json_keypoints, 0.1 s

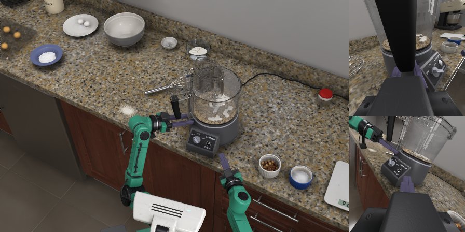R 364 388 93, 2 100 -10, 95 1 31, 0. L 283 599 114, 97 9 -24, 10 -100 0, 26. Camera -27 -650 1611, 13 65 -75, 97 -24 -4
{"right": {"points": [362.2, 268.7, 104.4, 354.6, 388.0, 89.6, 373.7, 388.2, 95.8]}, "left": {"points": [167.0, 587.8, 142.9, 285.2, 576.0, 114.3, 280.8, 621.8, 114.2]}}

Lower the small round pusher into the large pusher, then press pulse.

{"right": {"points": [362.8, 265.4, 105.0, 354.7, 384.7, 90.4, 374.8, 385.0, 96.9]}, "left": {"points": [171.1, 570.0, 147.4, 288.3, 571.2, 119.9, 286.4, 591.1, 119.9]}}
